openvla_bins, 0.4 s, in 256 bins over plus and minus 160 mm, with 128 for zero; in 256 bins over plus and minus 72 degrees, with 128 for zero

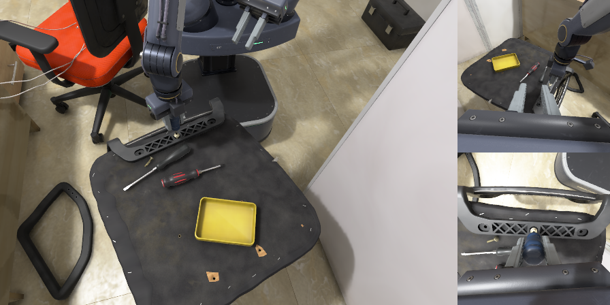R -154 -86 793, -5 51 86, 78 -51 36, 30. L 35 -269 674, -47 88 12, -84 -48 23, 26. Camera 1275, 6 -51 -86

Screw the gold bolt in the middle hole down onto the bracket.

128 126 124 125 149 162 0 128 128 128 128 128 128 61
